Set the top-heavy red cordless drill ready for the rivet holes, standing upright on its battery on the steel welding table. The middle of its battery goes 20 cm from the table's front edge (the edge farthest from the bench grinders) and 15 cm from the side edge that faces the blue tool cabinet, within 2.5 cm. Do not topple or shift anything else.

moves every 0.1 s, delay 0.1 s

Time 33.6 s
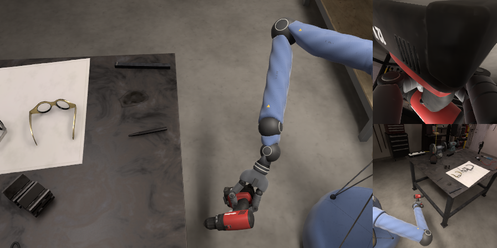C554 R552827383453558433587516453000t500493673i515505675m485511676e608744547

R502457491482504508500e522514511
R502456491482505508500m500476488e519515509
R502454490482505508500
R502453489483504508500
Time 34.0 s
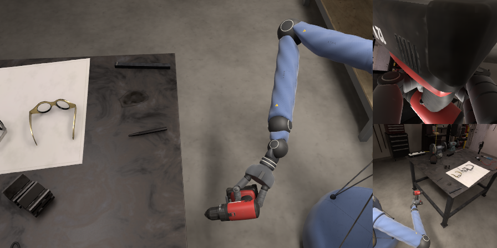C554 R553806379443531424581511443000t500493673i515505675m485510676e615750551

R502452490483504507500
R502451490484504507500e505516496
R502451491486504507500e502514495
R501449490487504506500e499513493
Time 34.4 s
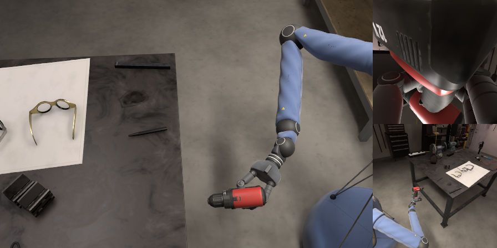C554 R553785375436509423577504437000t500494673i515505675m485509675e617756550

R501450491488503505500e496509492
R501450491490503505500e494506493
R500450493494502503500e492495496
R500448493m500480490e489482500
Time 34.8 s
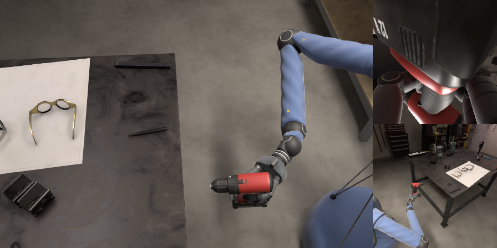C554 R553767372434497425575499434000t500495673i515505675m485506674e615758546

R500447494i500488494m500482492e488474502
R500450494t500518490i500487493m500488495e487470503
R499447495e488466504
R499446496m500487495e489463504
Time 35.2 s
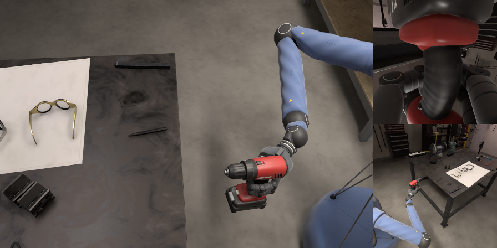C554 R552746370434495425575499434000t500496673i515505675m485504674e609748546

R499446497502500500500e489456505
R499448497t500518490i500487494m500486494e490455504
R498447498e492451505
R498448499e495450506
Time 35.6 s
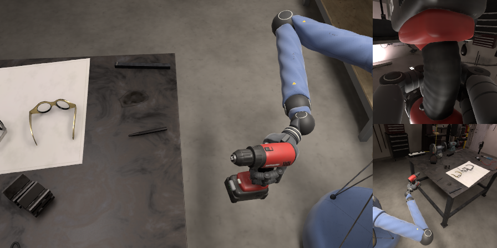C554 R551721369434495425575500434000t500496673i515505675m485504675e604731547

R499448499t500519489e497447506
R499448499e498445504
R498450499e500447503
R498452499i500486493
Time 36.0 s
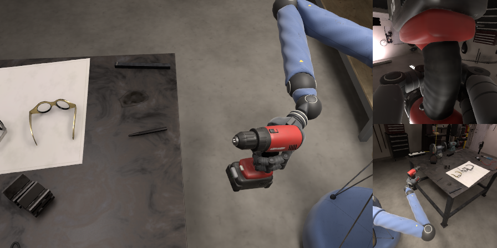C554 R550703369434495425575500434000t500496673i515505675m485504675e602711548

R499456499m500486493
R499461499e504461501
R499467499e505468502
R499472499e505475502
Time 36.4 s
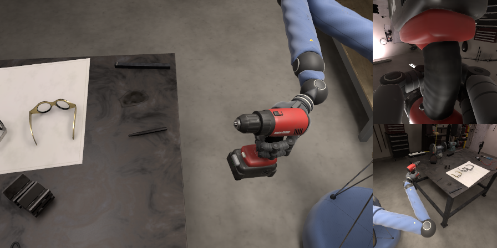C554 R549686369434496425575500434000t500496673i515505675m485504675e602696547

R500478499e504481501
R500484499e504485501
R501490499501500499500e504490502
Re503496502
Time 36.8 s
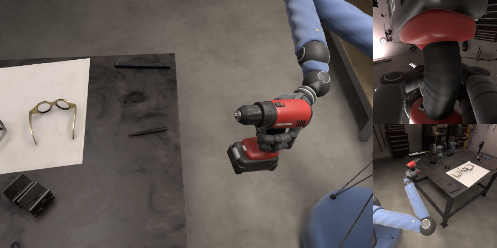C554 R549682369434496425575500434000t500496673i515505675m485504675e603690547

R501496498502500499500
R501497498
hold
hold
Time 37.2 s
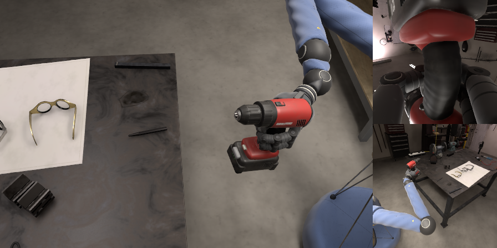C554 R549681369434497425575500434000t500496673i515505675m485504675e602689547

hold
hold
R502497498
hold
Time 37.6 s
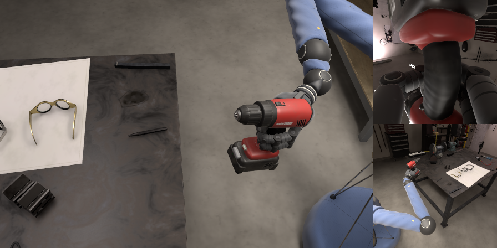C554 R549681369434497425575500434000t500496673i515505675m485504675e602689546

hold
hold
R497497503
R491497507501501499500
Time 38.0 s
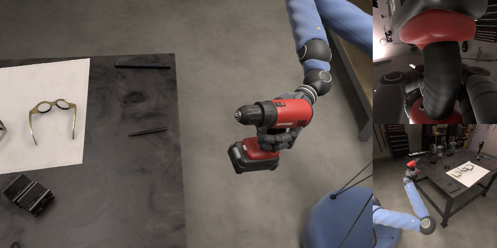C554 R548682369434497425575500434000t500496673i515505675m485504675e603690547

R486497512e512503511
R482498514501502498500e513505513
R478498518501502498500e514503512
R475498520501503498500e515502513
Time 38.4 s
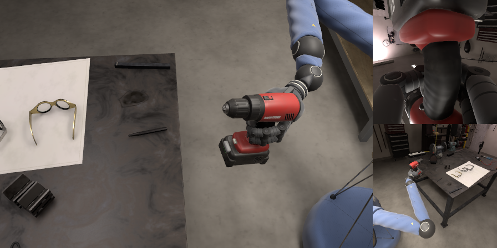C554 R540682376432498427573499432000t500496673i515505675m485504675e607692551

R470497524502504497500e516501514
R468498525502504497500e514501511
R467497527502505497500e514500511
R468497527502505496500e512499509
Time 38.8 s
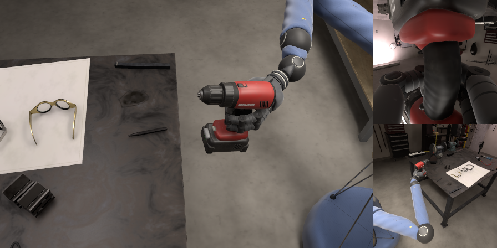C554 R526683387428501431569497428000t500496673i515505675m485504675e612693555

R468496526501506496500e510498508
R467497527502506496500e508498506
R467498527502506496500e506498504
R467498527502506495500e505496503
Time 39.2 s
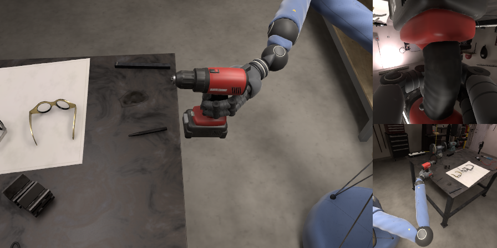C554 R511683399423506437563495423000t500496673i515505675m485504675e615693557

R467497526502506495500e503496502
R468497526502506496500e502496501
R468497526502507496500e501495500
R468497526502506496500e499497499
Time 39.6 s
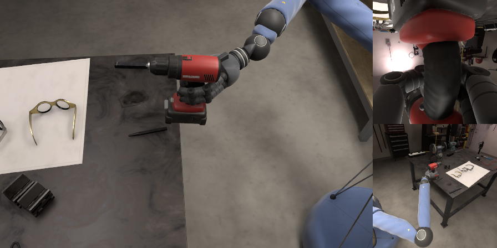C554 R495684411418511444556492417000t500496673i515505675m485504675e616691557

R467496526501506496500e499496499
R467497527501506496500e499497499
R468498526502505496500e497500498
R468498526502505497500e497499498
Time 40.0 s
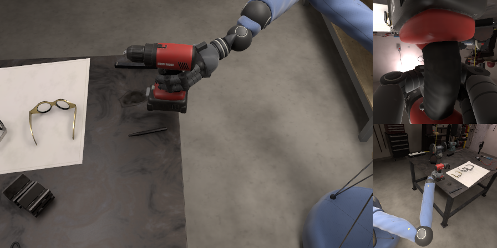C554 R480685423415515450549490414000t500496673i515505675m485504675e614691556

R468500526501504497500e496499497
R468502527501504497500e497501498
R470504526e497502498
R474506523e498504499
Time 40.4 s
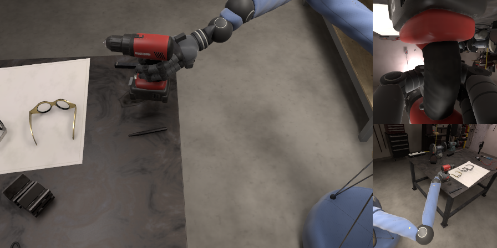C554 R465687435413518454545489411000t500496673i515505675m485504675e613691555

R478507520e499506500
R482507517e499506500
R486506513e499506500
R489506511e499506500
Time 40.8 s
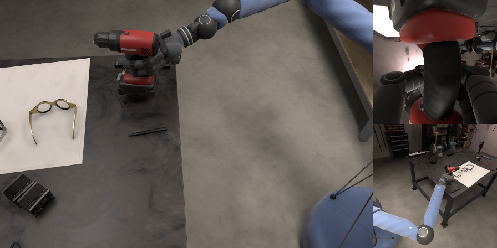C554 R455693443413518454545489411000t500496673i515504675m485504675e612693555

R492504508e498504499
R494502506501501499500e497503498
R498499502e500502500
Re500501500
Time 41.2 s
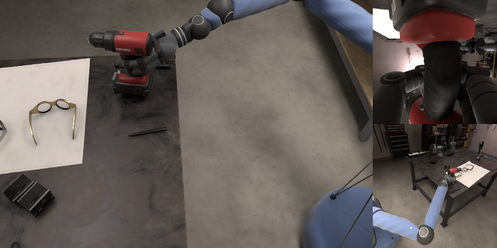C554 R453695446413518454544489411000t500496673i515504675m485504675e612695555

hold
hold
R501502498502500499500
R501507498502500498500
